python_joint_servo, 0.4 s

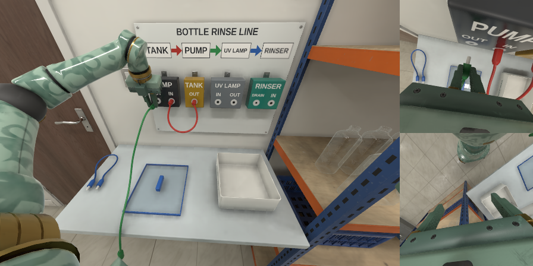R joints 138 42 -82 115 -96 135 -148, 309 -161 1274, 0 0 -100, 0 100 0, 110. L joints 122 68 -95 92 -136 117 7, 516 466 1171, 31 17 -94, 42 -91 -3, 17. Torso joints 335. Base. Head 29 34. Camera 145 42 1389, 72 39 -57, 48 -88 0
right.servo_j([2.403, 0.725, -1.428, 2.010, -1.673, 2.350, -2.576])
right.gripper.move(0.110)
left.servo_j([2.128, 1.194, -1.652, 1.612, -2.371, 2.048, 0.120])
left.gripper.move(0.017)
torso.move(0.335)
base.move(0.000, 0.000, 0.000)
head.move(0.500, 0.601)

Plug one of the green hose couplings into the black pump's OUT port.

right.servo_j([2.403, 0.725, -1.429, 2.009, -1.674, 2.350, -2.577])
left.servo_j([2.119, 1.177, -1.652, 1.574, -2.366, 2.034, 0.107])
left.gripper.move(0.000)
head.move(0.497, 0.601)
